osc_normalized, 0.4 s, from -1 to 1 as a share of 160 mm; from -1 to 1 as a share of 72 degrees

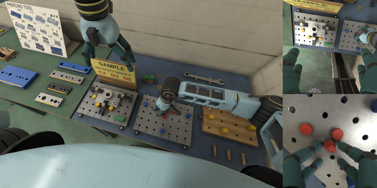R 368 -69 39, 0 0 -100, -73 69 0, 29, tips 19 -23 131, 19 23 131, -19 23 131, -19 -23 131. L 362 143 376, 0 0 -100, 0 -100 0, 112, tips 19 66 131, 19 -66 131, -19 -66 131, -19 66 131. Base. Camera 119 10 634, 48 7 -87, 15 -99 0

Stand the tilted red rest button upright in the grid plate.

[0.000, 0.000, 0.000, 0.000, 0.000, 0.000, 0.88, 0.000, 0.078, -0.004, 0.000, -0.080, -0.003, 0.000, -0.069, 0.000, 0.000, 0.070, 0.000, 0.000, 0.000, 0.000, 0.000, 0.000, 0.000, -1.00, 0.000, 0.000, 0.000, 0.000, 0.000, 0.000, 0.000, 0.000, 0.000, 0.000, 0.000, 0.000, 0.000, 0.000, 0.000]
